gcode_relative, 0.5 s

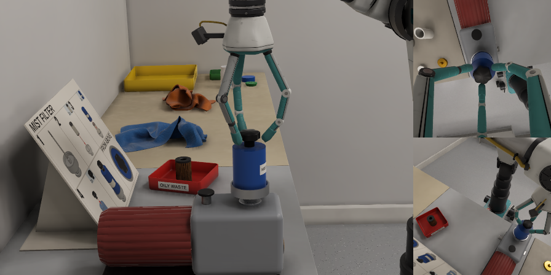R 448 273 262, 0 0 -100, -69 -72 0, 43, tips 0 -28 199, 25 14 200, -24 13 199. Camera 508 1305 577, 1 -96 -30, -100 0 -3

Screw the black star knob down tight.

G91 G1 X0.3 Y0.1 Z0.0 A0.0 B0.0 C57.8 S42.8
